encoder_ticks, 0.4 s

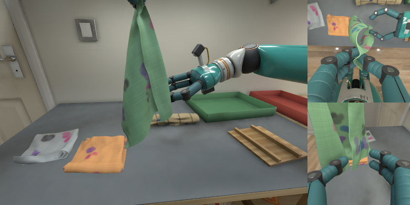R joints 55 44 -42 76 127 -64 13, 517 -56 178, -4 93 -37, 100 5 1, 38, tips 0 -28 146, 12 27 147, -12 27 147. L joints 115 35 -73 75 -71 100 -23, 466 3 374, 0 -1 -100, 1 -100 1, 0, tips 0 5 146, 12 -3 147, -12 -6 148. Torso joints 485. Base. Head -4 24. Camera 200 -6 296, 91 -6 -41, -7 -100 0
2677,2553,1569,2907,3491,1321,2201,38,0,-28,146,12,27,147,-12,27,147,3360,2447,1219,2898,1245,3184,1788,0,0,5,146,12,-3,147,-12,-6,148,485,0,0,2048,2003,2321

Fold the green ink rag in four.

2690,2532,1563,2888,3482,1325,2203,38,0,-28,145,12,27,147,-12,27,147,3360,2447,1219,2898,1245,3184,1788,0,0,-17,132,12,15,138,-12,14,138,485,0,0,2048,2003,2321
